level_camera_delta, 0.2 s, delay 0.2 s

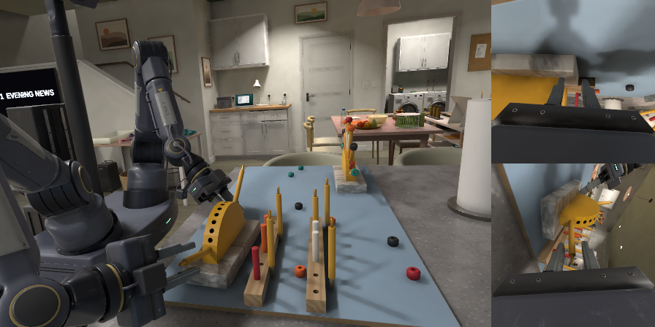R -112 267 439, 60 20 78, -15 -92 36, 30. L -45 306 702, 64 68 -35, 47 2 88, 30. Base. Camera 361, -2 25 97, 100 7 0

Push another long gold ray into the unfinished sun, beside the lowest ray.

R514481479492501503500 L499515502504500502499 B500500500
